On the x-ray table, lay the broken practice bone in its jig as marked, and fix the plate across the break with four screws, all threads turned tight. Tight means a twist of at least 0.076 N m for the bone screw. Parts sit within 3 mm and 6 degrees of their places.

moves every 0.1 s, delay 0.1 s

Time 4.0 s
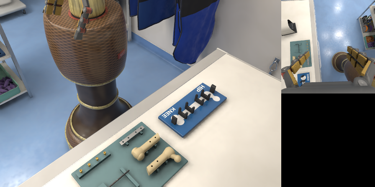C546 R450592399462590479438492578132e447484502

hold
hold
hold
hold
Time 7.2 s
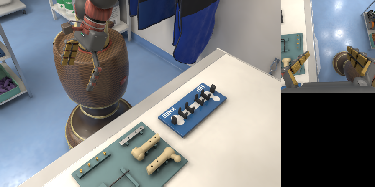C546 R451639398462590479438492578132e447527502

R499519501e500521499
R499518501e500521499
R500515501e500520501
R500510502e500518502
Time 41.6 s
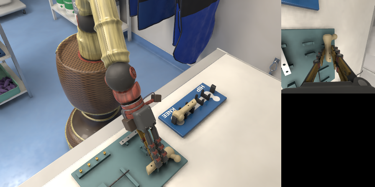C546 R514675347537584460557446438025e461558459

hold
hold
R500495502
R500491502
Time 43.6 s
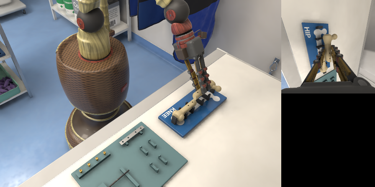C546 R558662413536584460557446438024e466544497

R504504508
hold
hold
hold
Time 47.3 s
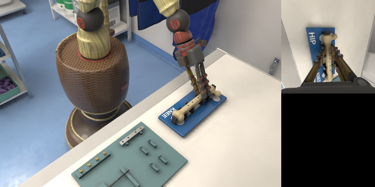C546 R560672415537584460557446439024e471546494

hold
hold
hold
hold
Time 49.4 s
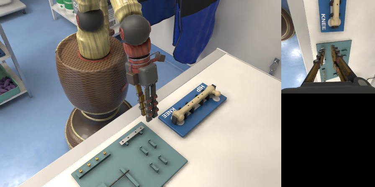C546 R505661379512597480567477430025e459546479

R477513486513500509500
R487510493508501506500
R494504499
R497500501501500502500
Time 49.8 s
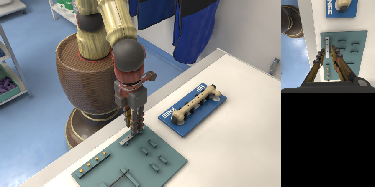C546 R495667372500600500568500427025e462554462

R499498501
hold
hold
hold
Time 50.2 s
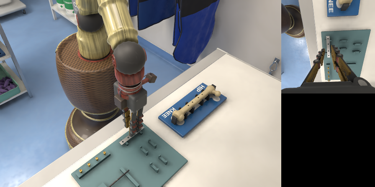C546 R494668372499600501569501427025e462554462

hold
R501498502
hold
hold
hold
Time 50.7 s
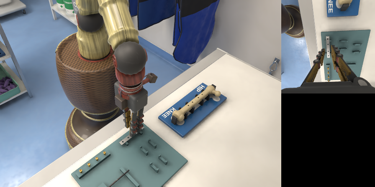C546 R495668372499600501569501427025e462554462

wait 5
R499501501
R499504501
R499508501500500499500
R500511501
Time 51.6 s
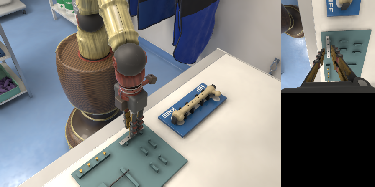C546 R494670372499600501569501427025e462555461

R499512502
R500510502
R500507501
R500506501
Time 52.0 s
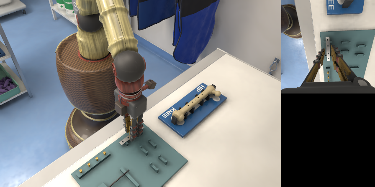C546 R495675372500600501569501427025e463556459

R499504501
hold
hold
R500498502499500500476
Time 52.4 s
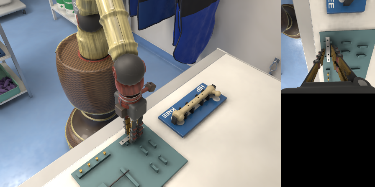C546 R494676372500600501569501427025e463556459

hold
hold
hold
hold
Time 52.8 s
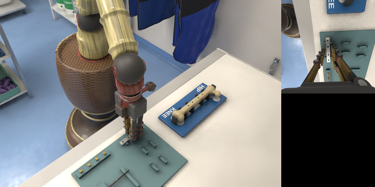C546 R494676372500600500569500427020e463556459

hold
hold
hold
hold
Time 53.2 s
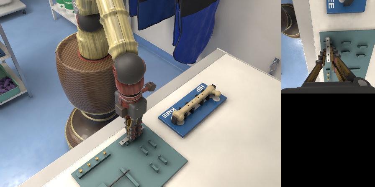C546 R494676372500600500569500427013e463556459

hold
hold
R500495501
R500491502
R504483504497500498500
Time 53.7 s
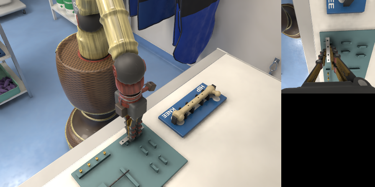C546 R495675372500600500569500427013e463556460

R509477507493500497500
R517472512488500495500
R525471518484500492500
R534474524483500490500
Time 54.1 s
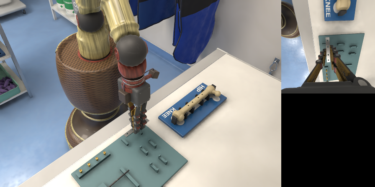C546 R502665376507598484568484428013e460548474

R541479527484500490500
R546485530489500491500
R550489533495499492500
R551492534502499495500
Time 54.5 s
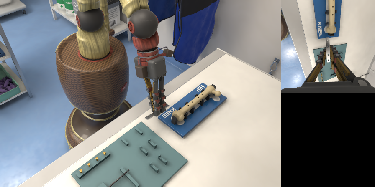C546 R521659388519593467565463433013e459543489

R550496535507499499500
R547500533513499505500
R543503531516499509500
R535507526517500511500
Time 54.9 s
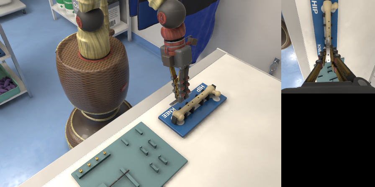C546 R541659402513597482567478429013e469546486

R527510521516500512500
R518509515513500509500
R510507509508500506500
R503503505
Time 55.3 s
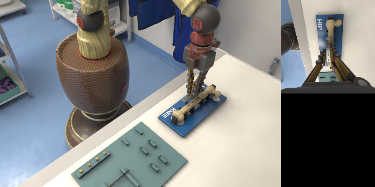C546 R550663408500600499568500427013e481552478

R500499502501500501500
hold
hold
hold
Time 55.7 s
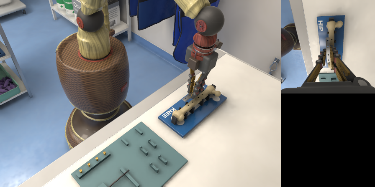C546 R550663408499600500568501427013e482553477

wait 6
R500499501
R500499500
R501500499
R501501498
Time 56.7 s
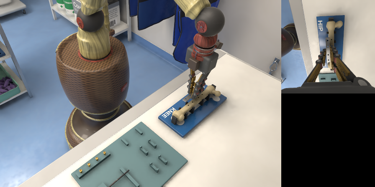C546 R550663408499600500568501427013e482553477

R502502498
R502502498500501499500
R503501497
R502501497
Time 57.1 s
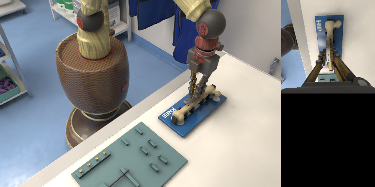C546 R551665407499600501568501426013e483554475

R502501497
R502502498499500500500
R501502499
R500501501
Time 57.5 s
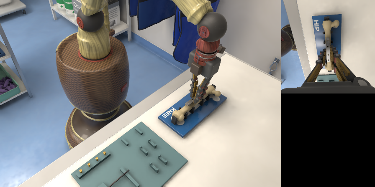C546 R553666405499600500568500426013e484555474

R499501501
hold
R499501501
hold
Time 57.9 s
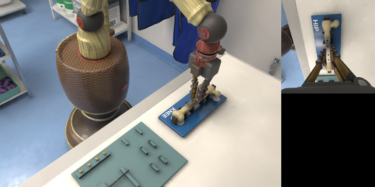C546 R553667405499600500568500426013e484555474

R500500501500501500510
R500498501500500500507
R499498501500500500500
hold
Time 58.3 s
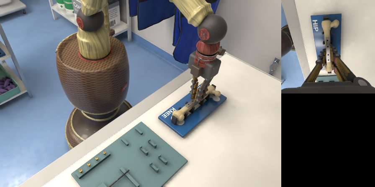C546 R553668405499600500567501426013e485555474

hold
hold
hold
hold
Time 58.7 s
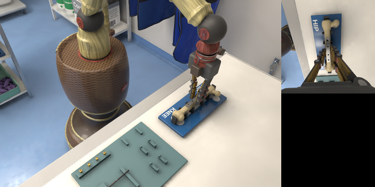C546 R553668405499600500567500426021e485555474

R499496501
R499493500500499500497
R494487497498492498500
R488483493495484496500
R479481487490472495500
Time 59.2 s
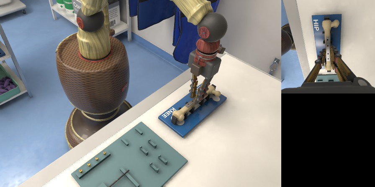C546 R551665404501600498573498431018e481553476

R471483482485461495500
R466487479482454497500
R465490477480452500500
R465493477480452504500
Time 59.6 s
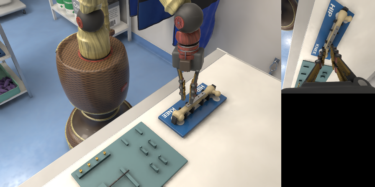C546 R539659396514597481597483484017e467546485

R465494477480453508500
R464495477482453513500
R463496477484452517500
R462497476486452520500
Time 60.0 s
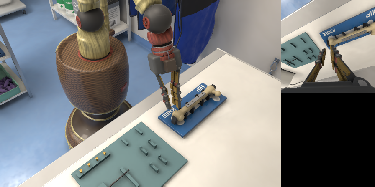C546 R524657387520593468584500554017e460544488

R462498476487452521500
R462499477488452522500
R462499478489452523500
R462500478491452522500
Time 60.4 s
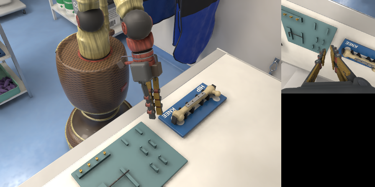C546 R508657376517592465525530592017e457544485

R463501478494453522500
R464503479498454522500
R466503480502454521500
R466505480506453519500
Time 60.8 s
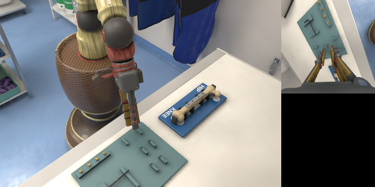C546 R493659367512595470452532582017e455547476

R465507480510451518500
R466512481512453515500
R469515483512458511500
R477515488510468507500
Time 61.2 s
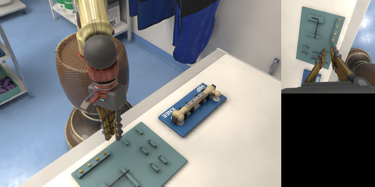C546 R478663358504600491406506534017e455556458

R486512494506479504500
R493506498503490502500
hold
hold
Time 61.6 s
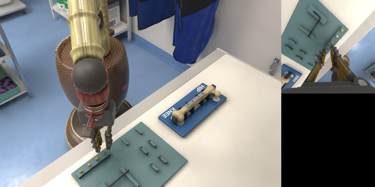C546 R473668355500600501400500508018e455560451

hold
R500499501
hold
hold
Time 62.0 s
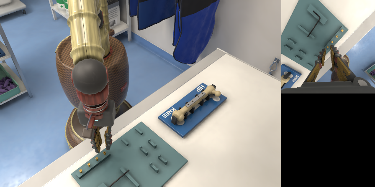C546 R473668355500600501400500508017e455560451

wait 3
R500500501500502500500
R500502501500505499500
R501505502499509499500
R500507502499512499500
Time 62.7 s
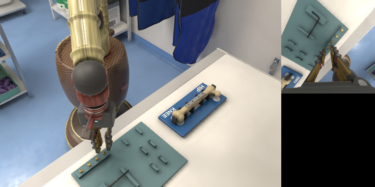C546 R473670355501600500401501516018e455560451

R501508502500512500500
R500508501500509500500
R500507501500505500500
R500505501
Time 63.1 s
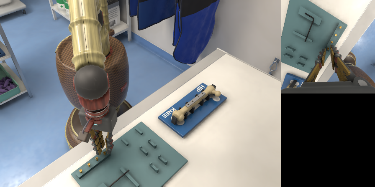C546 R474674355501600500404501529017e455561450

R500502501
R500501501
hold
hold
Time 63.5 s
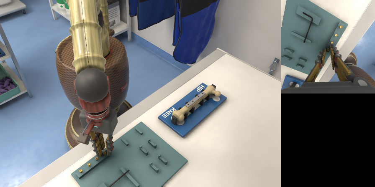C546 R474675355501600500404501529018e455562449

R499497501499500500483
hold
hold
hold
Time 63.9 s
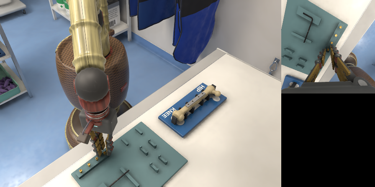C546 R473675355501600499404501529017e455561450

hold
hold
hold
hold
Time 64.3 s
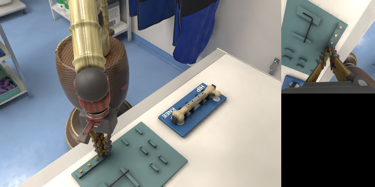C546 R474675355501600499404501529007e455561450

hold
hold
R500496502
R500492502
R501485502499500500500
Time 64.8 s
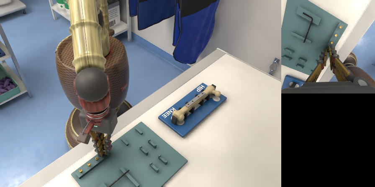C546 R474674355501600499404501529007e455561450

R504478504497499499500
R512471509493496498500
R521467515488494498500
R532468522482491497500
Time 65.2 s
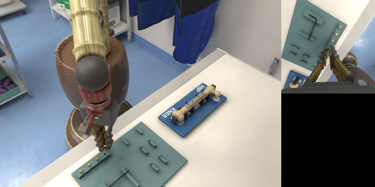C546 R477665357502600492403504525007e455554461

R542472527480488495500
R548477531482486495500
R551482533486485496500
R554488534492484498500
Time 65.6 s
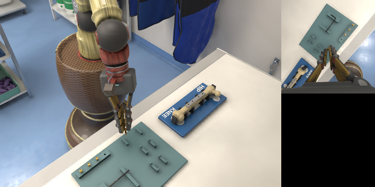C546 R495655368511594467401514505007e455545483

R554491535497483500500
R555495536502483502500
R554497536505483504500
R553500535510483508500
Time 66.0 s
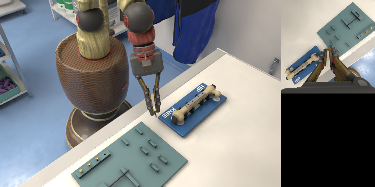C546 R518652383518593467402512481007e459544488

R550503534515484511500
R544509531518486512500
R536513526518488512500
R525514519513491510500
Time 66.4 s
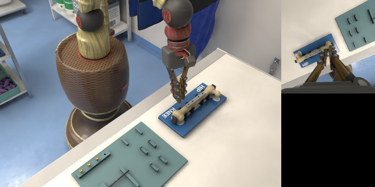C546 R538655396507599490408503462007e474550479

R515513512508495506500
R506508506504498502500
R500504503
hold
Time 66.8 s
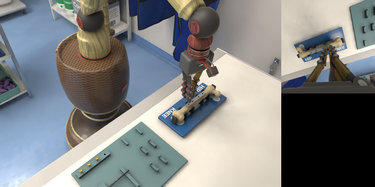C546 R544659400499600500410499456007e479553475

hold
hold
hold
hold
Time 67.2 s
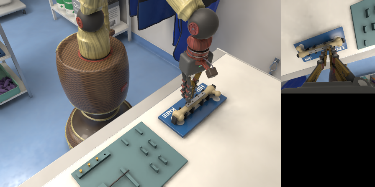C546 R544660400500600501410500456007e479553474

R500498501
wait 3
R499499501
R500500501
R500502501
R501503501
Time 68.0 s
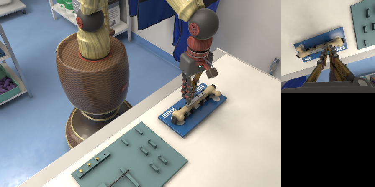C546 R544661400500600501410500456007e480554474

R500503501
R500502501
R500502501
R500502501
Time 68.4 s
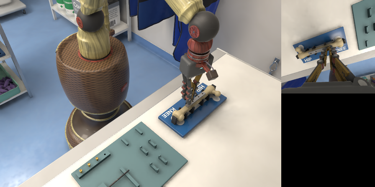C546 R545662400499600501410500456007e480554473

R499501501499500500500
R499502501
R499504501
R499505501
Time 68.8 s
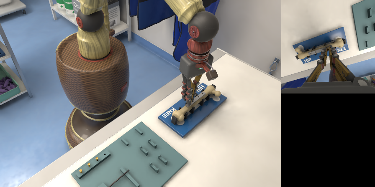C546 R545663400500600500410500456007e480554474

R499499501
hold
hold
hold
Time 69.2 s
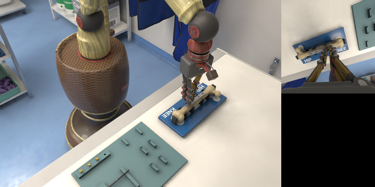C546 R545663400499600500410499456007e480554474

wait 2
R499498501
R499497501
R499495501
R499494501
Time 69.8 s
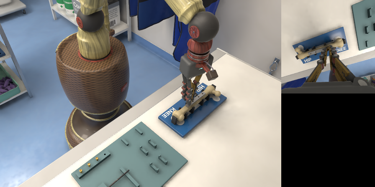C546 R545662400499600500410499456007e480554474

R499494501
hold
R500497501
hold
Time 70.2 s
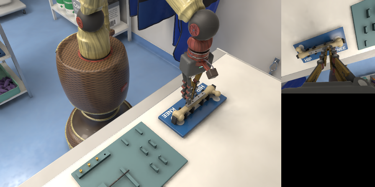C546 R545661400499600500410499456007e480554474

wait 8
R499499501
R499501501
R499502501
R499502501
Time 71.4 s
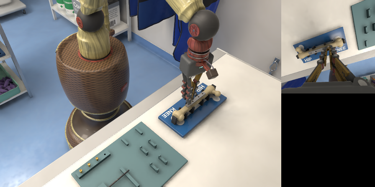C546 R545662400499600500410499456007e480554474

R499502501
R500502501
R500501501
R500501501
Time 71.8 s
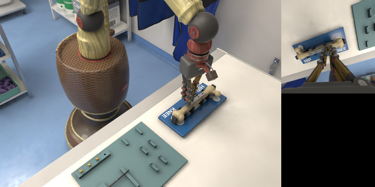C546 R545663400499600500410499456007e480554474

R499501501
R499502501
R499502501
R499502501
